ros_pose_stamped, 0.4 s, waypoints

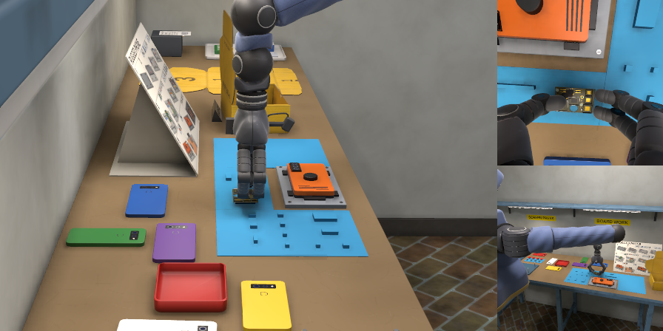R 845 -295 21, 0 0 -100, -27 96 0, 43, tips 0 -34 158, 15 32 160, -15 33 160. Base. Camera 514 1228 622, 20 -92 -33, -97 -22 3
pose: {position: {x: 0.8446, y: -0.2955, z: 0.0214}, orientation: {x: 0.136, y: -0.991, z: -0.002, w: 0.001}}
gripper: {position: 0.0433}
thumb: {thumb_x: 0.0000, thumb_y: -0.0336, thumb_z: 0.1583}
index: {index_x: 0.0152, index_y: 0.0319, index_z: 0.1603}
middle: {middle_x: -0.0152, middle_y: 0.0325, middle_z: 0.1600}
base: {forward: 0.0000, left: 0.0000, turn_left: 0.000}

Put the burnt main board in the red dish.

pose: {position: {x: 0.8430, y: -0.2945, z: 0.0088}, orientation: {x: 0.136, y: -0.991, z: -0.002, w: 0.001}}
gripper: {position: 0.0437}
thumb: {thumb_x: 0.0000, thumb_y: -0.0336, thumb_z: 0.1592}
index: {index_x: 0.0152, index_y: 0.0316, index_z: 0.1603}
middle: {middle_x: -0.0152, middle_y: 0.0323, middle_z: 0.1606}
